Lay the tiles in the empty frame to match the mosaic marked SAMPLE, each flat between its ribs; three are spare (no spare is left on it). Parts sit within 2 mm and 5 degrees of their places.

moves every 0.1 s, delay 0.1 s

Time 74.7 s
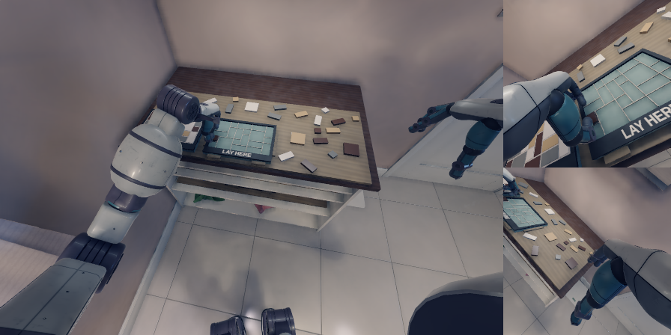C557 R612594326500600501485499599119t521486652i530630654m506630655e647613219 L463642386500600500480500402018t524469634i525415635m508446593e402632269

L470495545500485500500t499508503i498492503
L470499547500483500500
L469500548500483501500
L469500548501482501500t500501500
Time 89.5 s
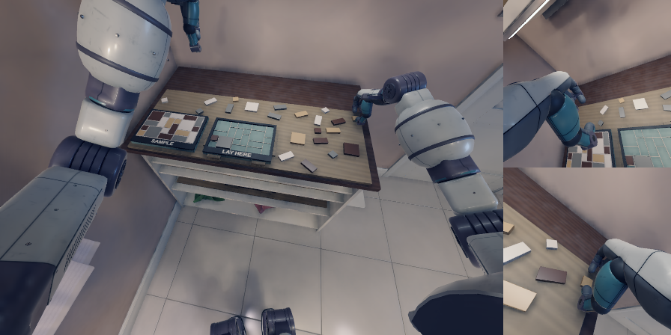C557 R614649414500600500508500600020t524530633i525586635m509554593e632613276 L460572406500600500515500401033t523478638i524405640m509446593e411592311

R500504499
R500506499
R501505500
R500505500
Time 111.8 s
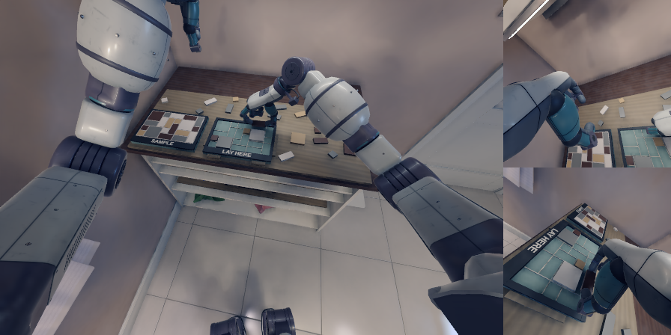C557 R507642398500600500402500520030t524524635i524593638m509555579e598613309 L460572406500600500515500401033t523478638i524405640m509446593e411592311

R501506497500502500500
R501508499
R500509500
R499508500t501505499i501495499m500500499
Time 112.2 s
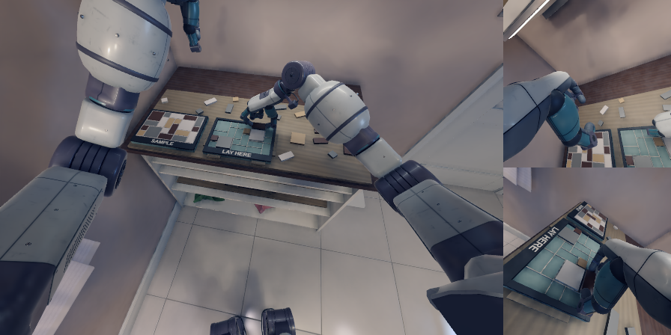C557 R507645397500600500402500522030t524524635i524593638m509555579e599614307 L460572406500600500515500401033t523478638i524405640m509446593e411592311

Rt500502500i500498500
R500500500t500500501i500500501m500500501
Rt499499502i499501502m500500501
hold
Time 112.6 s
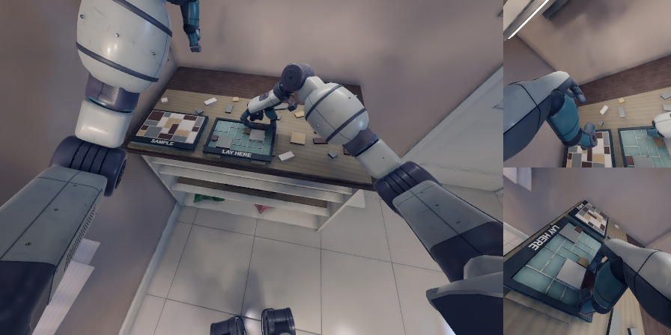C557 R507646397500600500402500522030t524524636i524593639m509555579e599614307 L460572406500600500515500401033t523478638i524405640m509446593e411592311

R500499500t500498502m500499504
R500498500t500498501i500501500m500500507
R500495500m500499509
R500493500m500500507
R500494500m500500506
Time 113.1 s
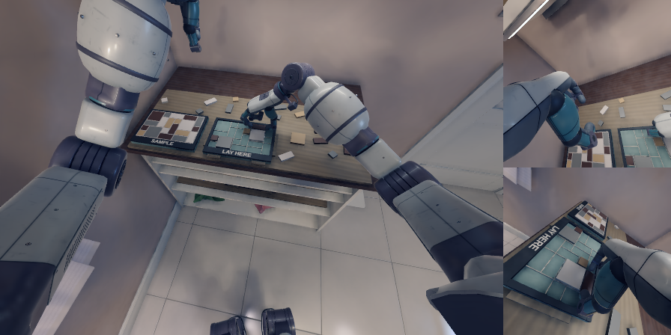C557 R507645397500600500402500522032t523522638i523595640m509555586e599614307 L460572406500600500515500401033t523478638i524405640m509446593e411592310

R500497500
hold
Rm500500501
hold
R502497500t501503495i501497495
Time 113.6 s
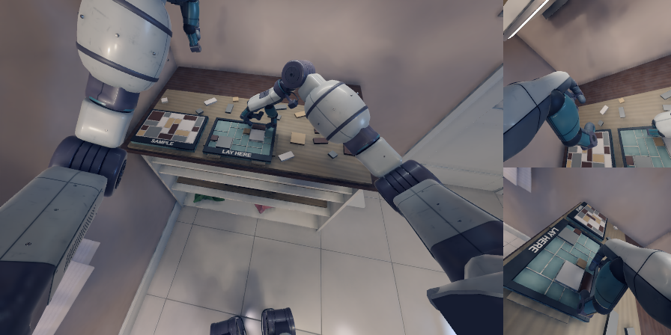C557 R507644397500600500402500522033t523522638i523595640m509554592e599614307 L460572406500600500515500401033t523478638i524405640m509446593e411592311

R504492501t501507495i502494495
R515489504t501510496i502491496
R531491508500501500500t500500501i500501500
R545495511500502500500t500500499i500499499m500500499
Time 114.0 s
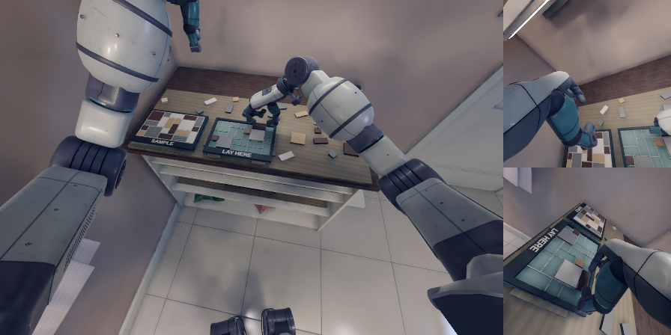C557 R511641398500600500402500522022t524529633i525588635m509554592e601613308 L460572406500600500515500401033t523478638i524405640m509446593e411592311

R552499511499503500500t500496500i500498500m500500501
R554500512500503500500t500502499i500495500
R555500512500503500500t500504500i500495500
R554500513500503500500i500497500
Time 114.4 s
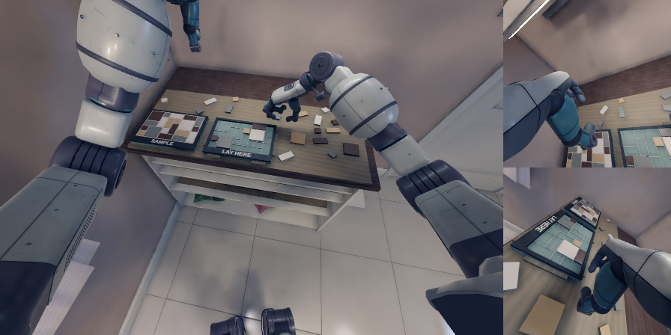C557 R531640402500600500403500526023t524527633i525586635m509554593e610609304 L460572406500600500515500401033t523478638i524405640m509446593e411592311

R554500513500503500500t500504500
R554501512500503500500t500503500
R554501512500503499500t500500499i500498499m500500499
R552503512500503499500t500499500i500499500
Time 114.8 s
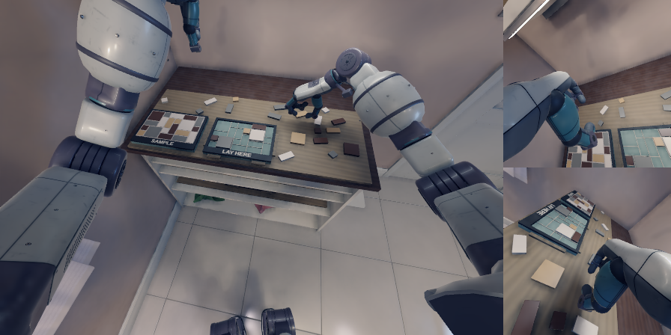C557 R553640407499600500404499530016t524532633i525584635m509554593e618606301 L460572406500600500515500401033t523478638i524405640m509446593e411592310

R549508512500503499500t500499500
R538512509500503500500t500502500i500498500m500500499
R522515505500503500500t500501500i500501500m500500501
R509512502t500501500m500500501
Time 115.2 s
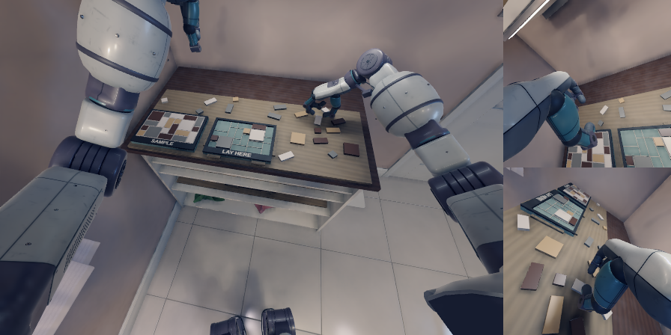C557 R571644411499600500406499533016t524532633i526582635m509554592e623603299 L460572406500600500515500401033t523478638i524405640m509446593e411592311

R502507500
hold
hold
hold
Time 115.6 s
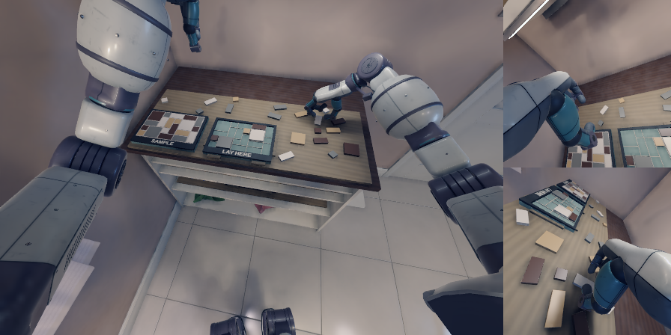C557 R572646411500600500406500535016t524533633i526584635m509554593e623604298 L460572406500600500515500401033t523478638i524405640m509446593e411592311

hold
R499506499
R498511499
R499513499
R500508500t500502500i500499500
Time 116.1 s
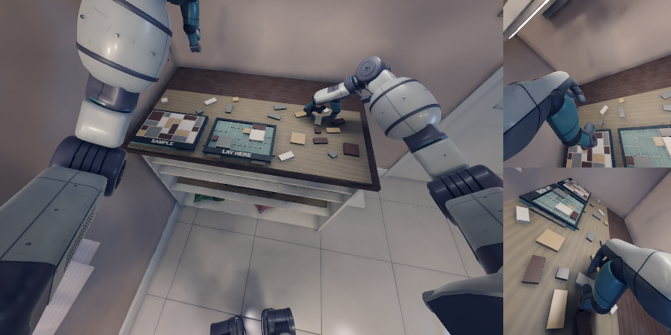C557 R572649411500600500406500535016t524533633i526584635m509554593e623604298 L460572406500600500515500401033t523478638i524405640m509446593e411592311

R500505500t500505500i501495500
hold
Ri501495500
Ri500496500
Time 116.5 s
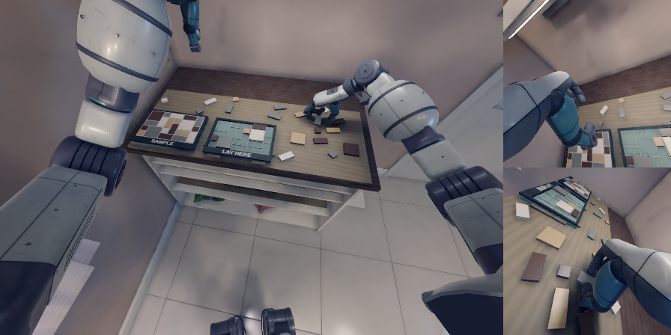C557 R572651411500600500406500535010t524537633i526580635m509554593e623605297 L460572406500600500515500401033t523478638i524405640m509446593e411592311

Rt500497500i499500500
Rt500499499i500498499m500500499
Rt501502498i501496498m500499496
Rt500507497i501493497
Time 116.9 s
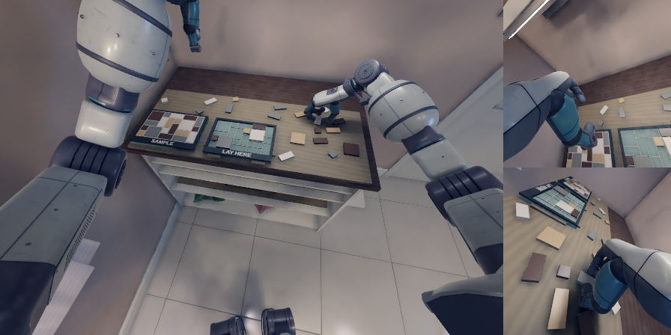C557 R572651411500600500406500535010t524535633i526578635m509554593e623605297 L460572406500600500515500401033t523478638i524405640m509446593e411592311

Rm500500496
R500497500t500507498m500500496
R500491500i501493498m500500496
R495481496500499500500m500500496
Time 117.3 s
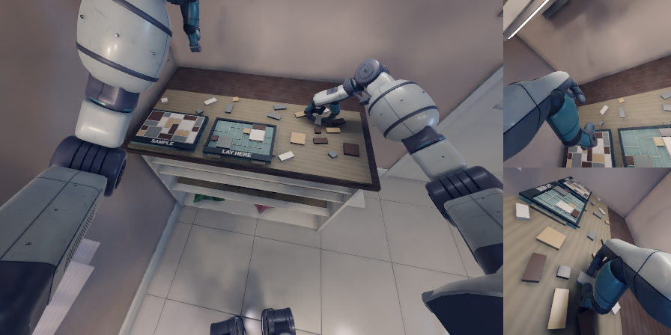C557 R572650411500600500406500535010t524536633i526577635m509554587e623605297 L460572406500600500515500401033t523478638i524405640m509446593e411592311

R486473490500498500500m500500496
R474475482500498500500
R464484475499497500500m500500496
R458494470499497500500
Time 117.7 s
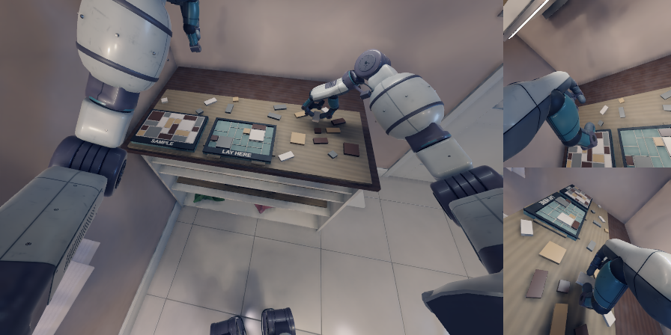C557 R565641406500600500405500533009t524536633i526577635m509554583e624604297 L460572406500600500515500401033t523478638i524405640m509446593e411592311

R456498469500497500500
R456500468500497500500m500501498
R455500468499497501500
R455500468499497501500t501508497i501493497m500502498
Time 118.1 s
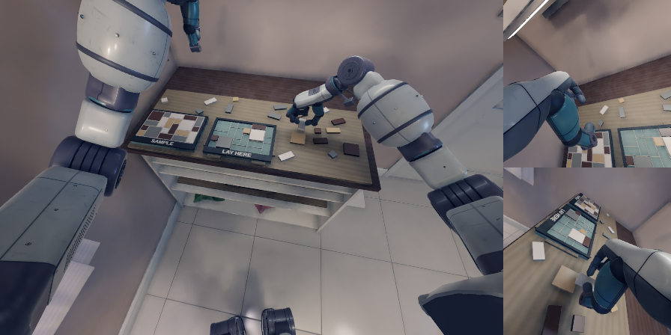C557 R547640394501600500404501528004t524539632i527573634m509555580e624608293 L460572406500600500515500401033t523478638i524405640m509446593e411592311

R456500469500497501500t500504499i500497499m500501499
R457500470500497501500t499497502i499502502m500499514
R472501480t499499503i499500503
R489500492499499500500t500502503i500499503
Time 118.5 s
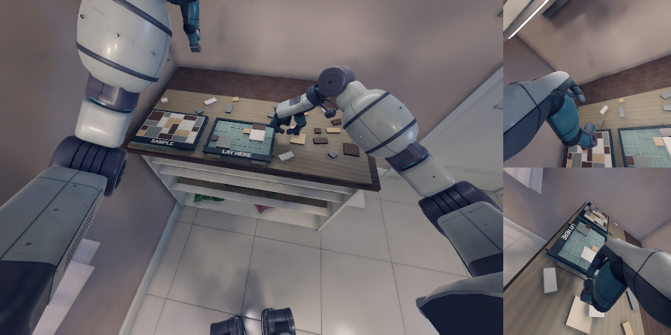C557 R530640381500600500403500525000t524543632i527571634m509554585e621612291 L460572406500600500515500401033t523478638i524405640m509446593e411592311

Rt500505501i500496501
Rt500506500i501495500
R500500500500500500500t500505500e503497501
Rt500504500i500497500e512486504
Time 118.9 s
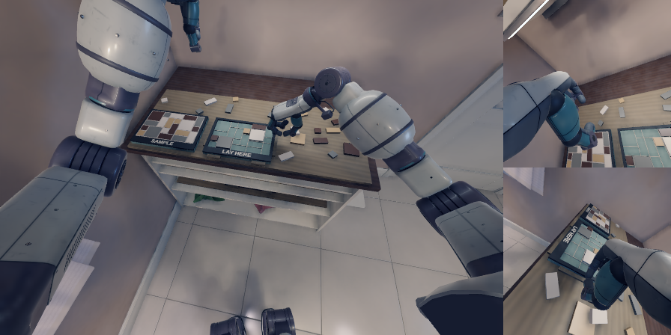C557 R529640381500600500403500524000t524547633i528567636m509554593e620613291 L460572406500600500515500401033t523478638i524405640m509446593e411592310

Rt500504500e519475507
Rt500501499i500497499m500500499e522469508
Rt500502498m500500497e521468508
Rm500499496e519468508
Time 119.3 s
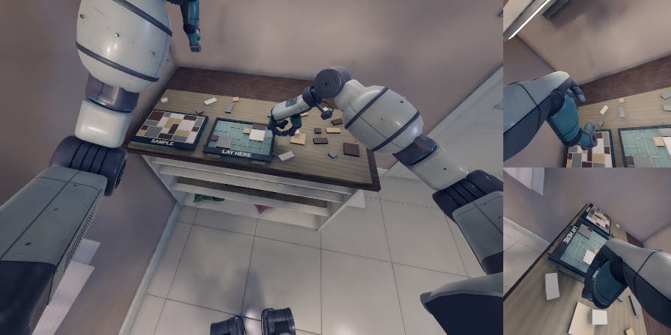C557 R528640381501600500403501524000t524549634i528566636m509554592e626605294 L460572406500600500515500401033t523478638i524405640m509446593e411592311

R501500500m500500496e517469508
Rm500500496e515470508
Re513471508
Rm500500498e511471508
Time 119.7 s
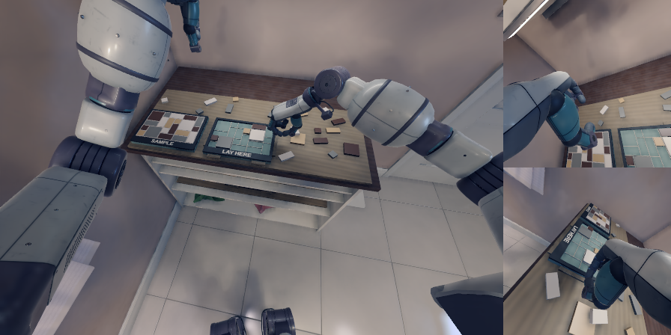C557 R529640380501600500403501524000t524549633i528565636m509554587e633593298 L460572406500600500515500401033t523478638i524405640m509446593e411592311

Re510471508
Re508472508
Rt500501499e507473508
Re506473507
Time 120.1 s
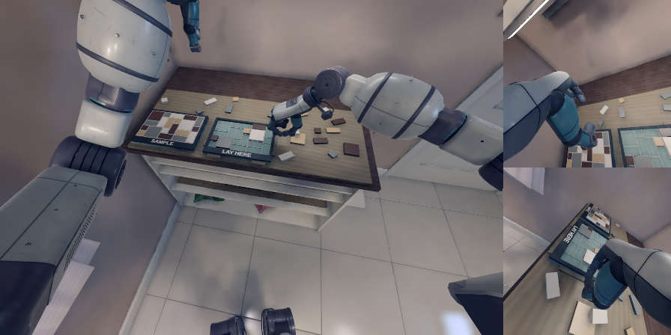C557 R528640380501600500403501524000t524549633i528565636m509554586e637581301 L460572406500600500515500401033t523478638i524405640m509446593e411592311

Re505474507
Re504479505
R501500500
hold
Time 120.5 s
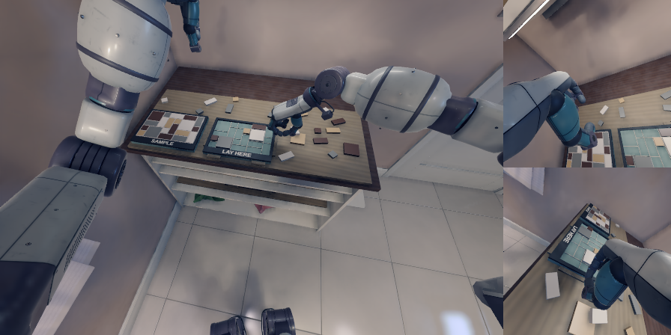C557 R529640381501600500403501524000t524548633i528565636m509554586e639571304 L460572406500600500515500401033t523478638i524405640m509446593e411592311

hold
R500500500
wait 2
R503500503500498500500t500498500i500503500m500500501
R508500507500495500500t500490502i499512500m500500503
R516500514500490500500t500485502i498518500
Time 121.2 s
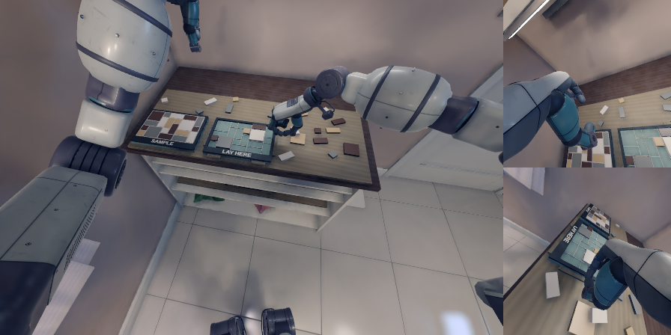C557 R529640381501600500403501523000t524548633i528565636m509554586e639571304 L460572406500600500515500401033t523478638i524405640m509446593e411592311

R523500520500487500500t500486502m499500506
R527501523500485501500t500492500
R527502523500486501500t500497498
R520505518499488500500
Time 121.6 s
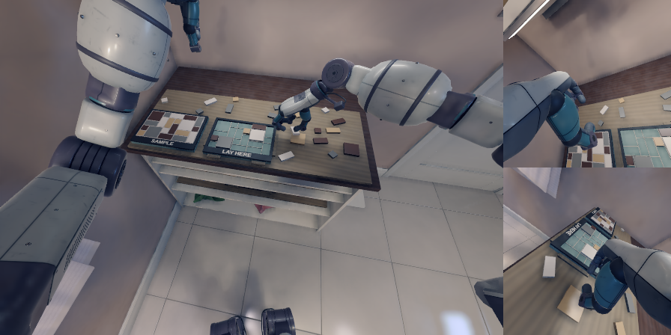C557 R537640388500600500400500507015t524533635i526583636m508554592e637572306 L460572406500600500515500401033t523478638i524405640m509446593e411592311

R512505511499491499500
R505504505500495499500
hold
hold
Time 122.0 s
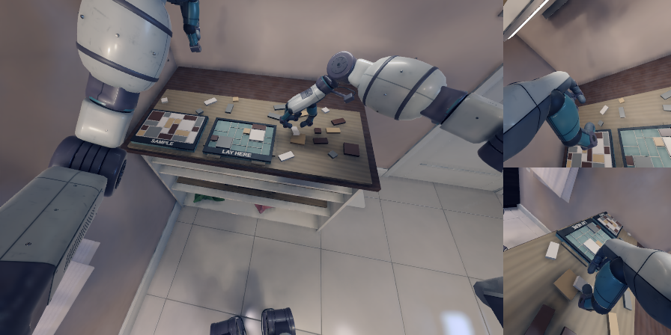C557 R543642393500600500400500494016t524533633i526583636m508554593e633573308 L460572406500600500515500401033t523478638i524405640m509446593e411592310

R500500499
hold
hold
hold
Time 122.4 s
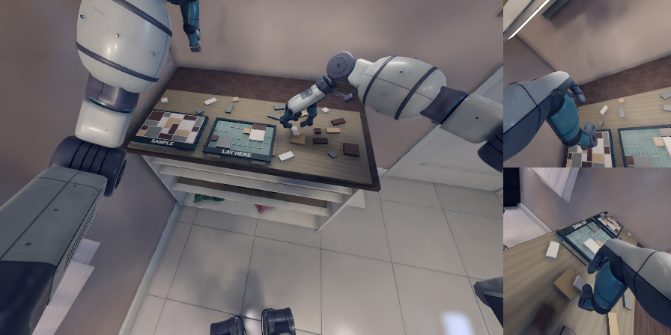C557 R543642393500600500400500494016t524533633i526583636m508554593e633573308 L460572406500600500515500401033t523478638i524405640m509446593e411592311

R501503504492500502500e489501510
R503506508483500504500e477505518
R502509509478501505500
R501510507479501504500
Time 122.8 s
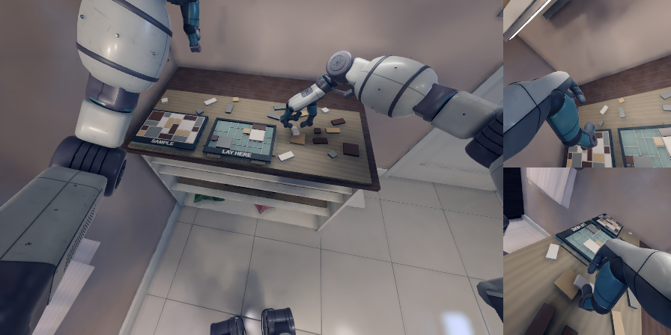C557 R544643394496599486400495494016t524533633i526583636m508554593e629574312 L460572406500600500515500401033t523478638i524405640m509446593e411592311

R500511502487501502500
R500509499
R500508496
R500507497t500501500i500498499
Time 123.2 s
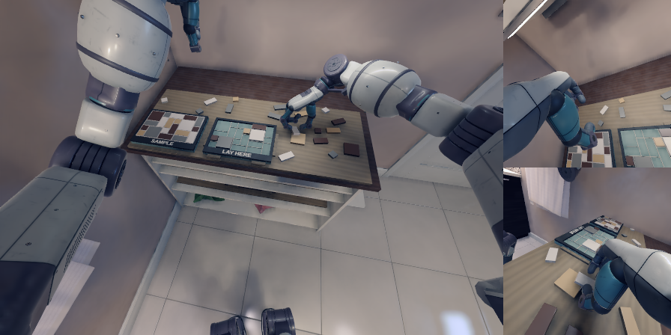C557 R544647394493595471400491496016t524533633i526583636m508554593e621578317 L460573406500600500515500401033t523478638i524405640m509446593e411592310

Rt500504501i500494500
hold
Rt500504500
Ri501494500
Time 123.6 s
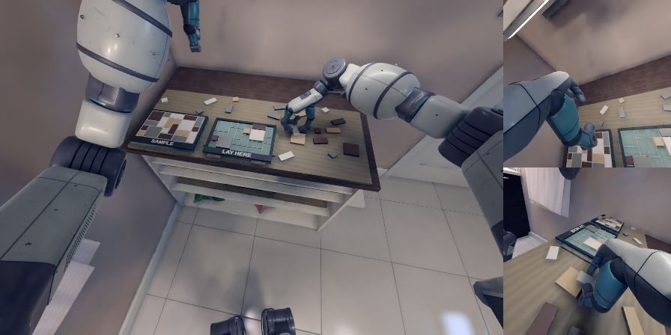C557 R544649394493595471400492496010t524536634i526578636m508554593e621579316 L460573406500600500515500401033t523478638i524405640m509446593e411592310

R500500499t500498499i500499499
Rt501500499i501497498m500500499
R500501500499500500500t501504498i501495497m501500496
Rt501506498i501494497
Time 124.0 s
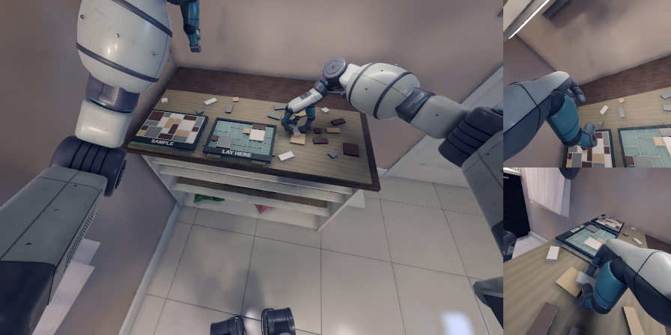C557 R544649394493595471400492496010t524535633i527577635m508554592e621579317 L460572406500600500515500401033t523478638i524405640m509446593e411592311

Rm500500496
Rt500507497i501492497m500500496
Rm500500496
Rm500500496
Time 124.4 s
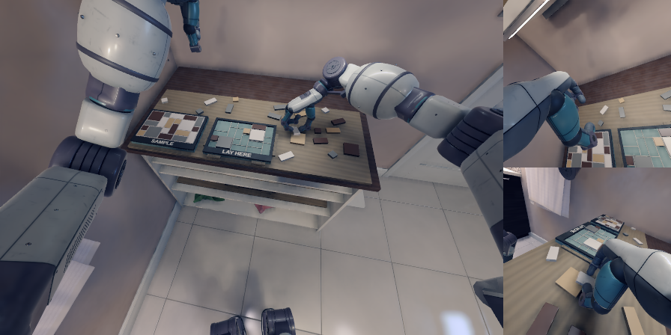C557 R544649394493595470400492496010t524535633i526577635m509554587e621579317 L460572406500600500515500401033t523478638i524405640m509446593e411592311

Rm500500496
R500497500501500500500
R500491500502500500500m500500496
R494483495505501499500
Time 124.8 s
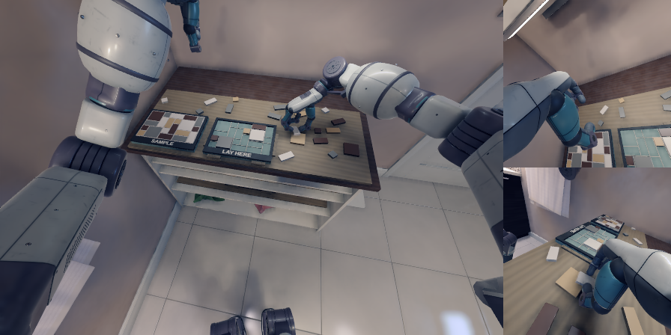C557 R544648394493595471400492496010t524535634i526577636m509554582e621579317 L460573406500600500515500401033t523478638i524405640m509446593e411592310

R482478485509503497500e522485490
R471480475512505496500m500501498
R463487469513507496500
R459495466513509497500
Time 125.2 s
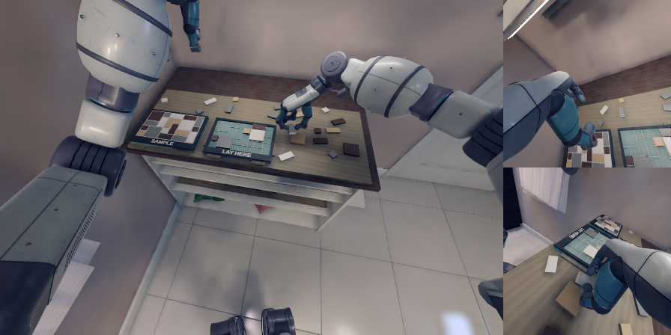C557 R536641388497599483400497500010t524535634i526577636m509555579e628574313 L460572406500600500515500401033t523478638i524405640m509446593e411592311

R457499465513509497500
R458501466511509498500e509495493
R460503468506509500500e502498499
R468505476502508501500
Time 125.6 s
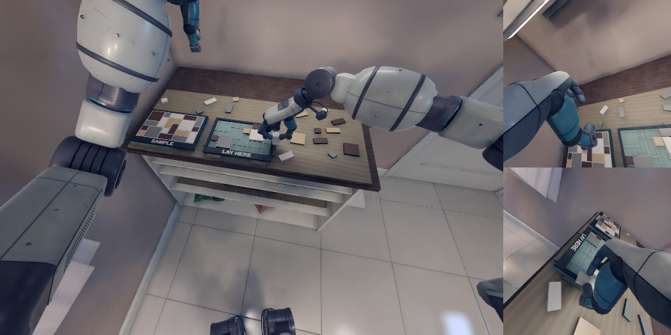C557 R519641375501600500401501513010t524535634i526577636m509555579e634572308 L460572406500600500515500401033t523478638i524405640m509446593e411592311

R480509484500507501500
R490508493
R497505497
hold
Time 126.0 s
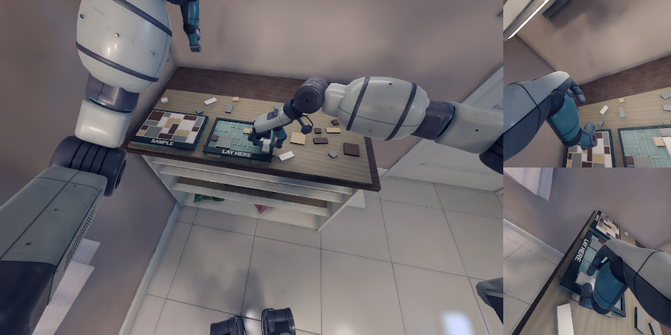C557 R512643369500600500402500521010t524535634i526577636m509555579e634573308 L460572406500600500515500401033t523478638i524405640m509446593e411592310

hold
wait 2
R501501501500501500500
R501502502
R501505502
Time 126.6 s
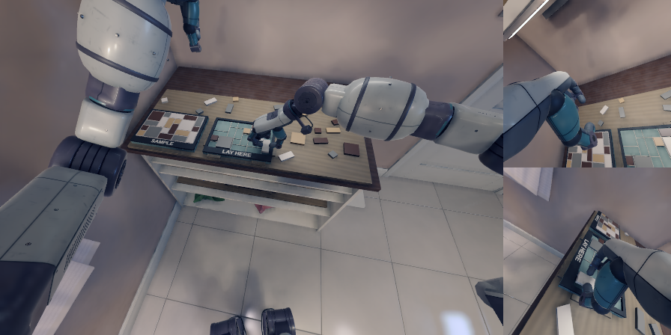C557 R512643369500600500402500521010t524535634i526577636m509555579e634574308 L460572406500600500515500401033t523478638i524405640m509446593e411592311

R500508501
R500509500
R500507499t500505498i501494498
R500504499t500502499i500498499
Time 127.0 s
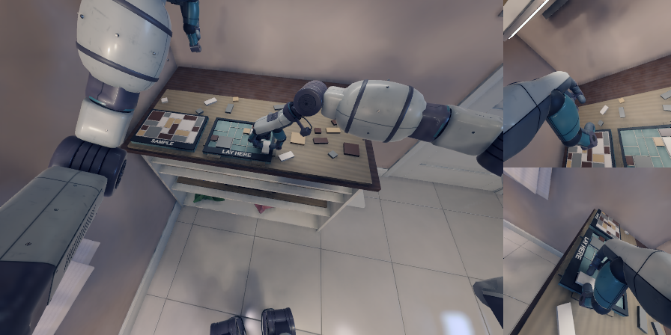C557 R512646370500600500402500521010t524535634i526577636m509555579e633575308 L460572406500600500515500401033t523478638i524405640m509446593e411592311

R500502500t500499500i500501500
hold
R500498500t500498500i500501500
R500494500t500497500i499505500m500499504
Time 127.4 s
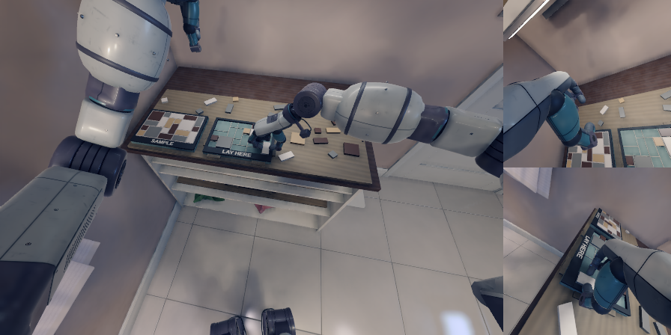C557 R512647370500600500402500521011t524535633i526577636m509555579e633575308 L460572406500600500515500401033t523478638i524405640m509446593e411592311

R500491500t500497500i499506500m500499508
R500493500t500499500m500498509
Rm500500508
Rm500501506
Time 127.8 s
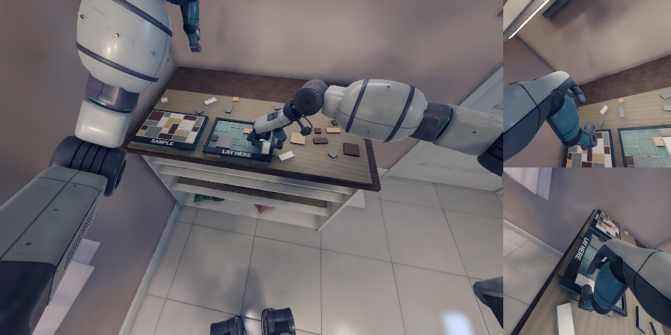C557 R512645370500600500402500521016t524532633i526583636m509554586e633574308 L460572406500600500515500401033t523478638i524405640m509446593e411592311

R500500500m500501505
hold
R502496500
R504491500
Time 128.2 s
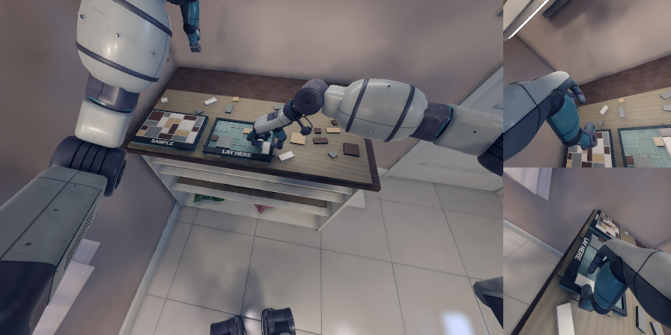C557 R512645370500600500402500521016t524532634i525583636m509554592e633574308 L460572406500600500515500401033t523478638i524405640m509446593e411592310

R516488500t501497500i500503500
R534490500t500494500i499507499e521486484
R550493501t500491502i499510501e529483475
R558496500t500492503i499508503e530484471
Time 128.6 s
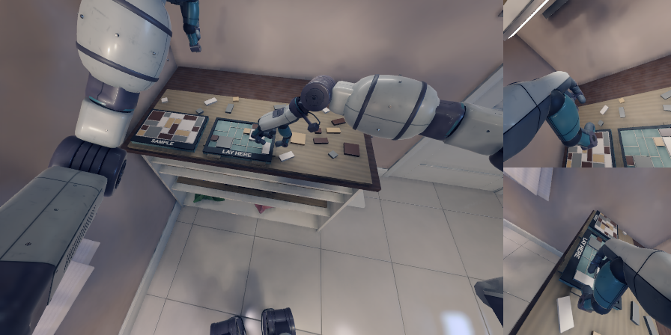C557 R519641370500600500402500521020t524530633i525586636m509554593e638571305 L460572406500600500515500401033t523478638i524405640m509446593e412592310

R560499500i499505503e530485469
R561501500t500498501
R560500501499501499500
R560499501
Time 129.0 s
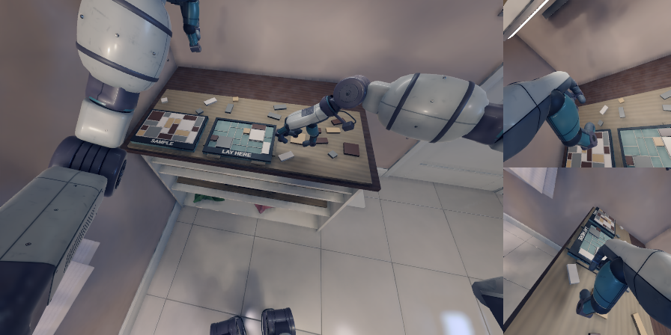C557 R542640370499600501402499521032t524522636i524594638m509554593e650565292 L460572406500600500515500401033t523478638i524405640m509446593e411592311

R560500500
R560500499500500500500
R561501500e517483473
R560500501500501500500e514483477
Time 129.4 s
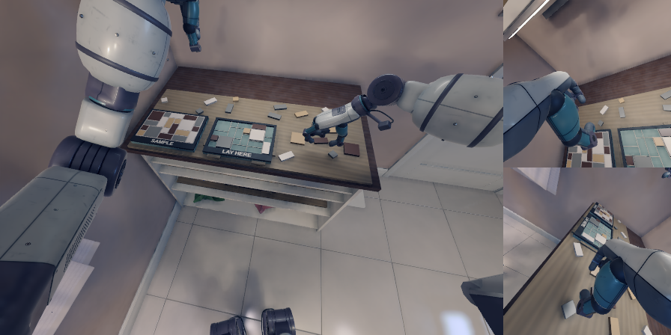C557 R566640369500600500402500522032t524522636i524594638m509554593e658560280 L460572406500600500515500401033t523478638i524405640m509446593e411592311

R558503501
R554508500
R543513500
R526516500
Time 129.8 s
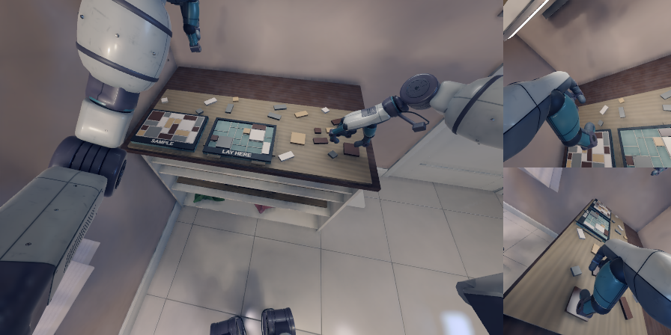C557 R589641370499600500403499523032t524522636i524594638m509554593e663554271 L460572406500600500515500401033t523478638i524405640m509446593e411592311

R510513500
R502507500
hold
hold
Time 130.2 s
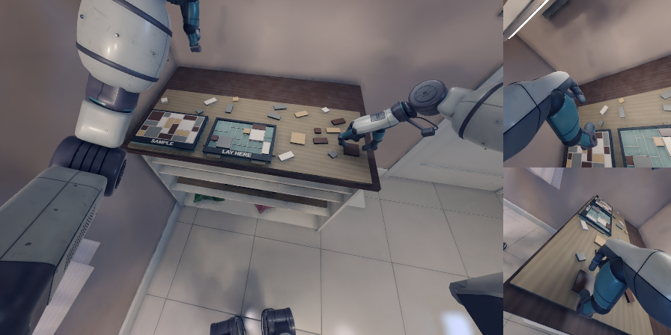C557 R597646369500600500403500523032t524522636i524594638m509554593e664555270 L460572406500600500515500401033t523478638i524405640m509446593e411592310

hold
hold
hold
R500502501500501500500
R500504502
